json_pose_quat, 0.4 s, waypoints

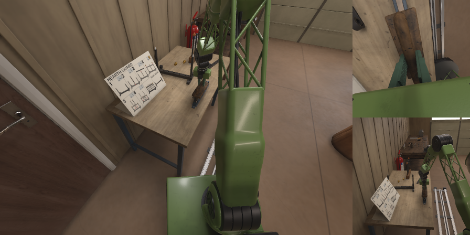R 807 -42 858, 7 -12 -99, -51 -86 7, 21. Base. Camera 12 193 1487, 62 -4 -78, -6 -100 0
{"arm": {"position": [0.807, -0.042, 0.858], "rotation": [0.049, 0.963, -0.261, 0.049], "gripper": 0.021}, "base": [0.000, 0.000, 0.000]}

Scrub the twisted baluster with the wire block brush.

{"arm": {"position": [0.802, -0.041, 0.852], "rotation": [0.047, 0.963, -0.262, 0.046], "gripper": 0.000}, "base": [0.000, 0.000, -0.001]}
